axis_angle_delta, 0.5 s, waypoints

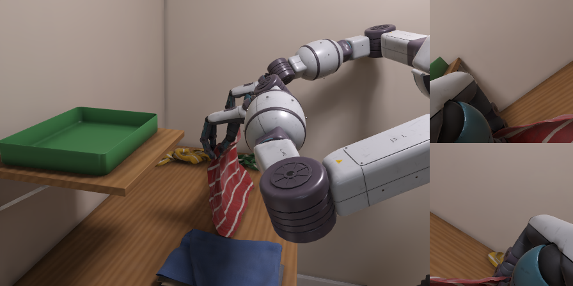R 701 -434 273, 22 0 -97, 97 -1 22, 0, tips 18 48 154, 30 61 154, 6 62 155. L 694 -60 268, 21 5 -98, -98 1 -21, 0, tips 21 -48 154, 31 -63 155, 6 -61 155. Base. Camera 468 974 669, 20 -92 -33, -97 -23 4

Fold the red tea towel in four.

right position: 3.1 -0.2 -2.9; rotation: -0.38 0.92 0.00 0.5; thumb: 0.5 1.8 -0.6; index: -0.1 -1.0 -0.4; middle: 0.1 -0.4 -0.2
left position: 3.1 -0.1 -3.0; rotation: -0.12 0.80 -0.58 0.8; thumb: 0.2 -1.7 -0.5; index: -0.1 1.2 -0.5; middle: 0.0 0.5 -0.3
base: 0.0 0.0 0.0
